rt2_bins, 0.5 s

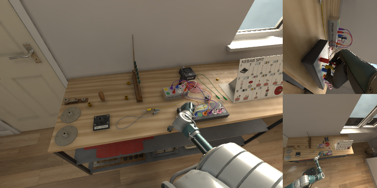R 329 -539 63, -27 -77 -58, 94 -34 0, 1, tips 17 34 106, 19 56 108, 7 45 62, -10 43 56, -22 42 51. Base. Camera 118 -44 741, 57 -33 -76, -51 -86 0

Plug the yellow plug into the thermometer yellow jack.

0 128 128 129 128 128 128 255 128 128 128 128 128 128 128 128 128 128 128 128 128 128 128 128 128 128
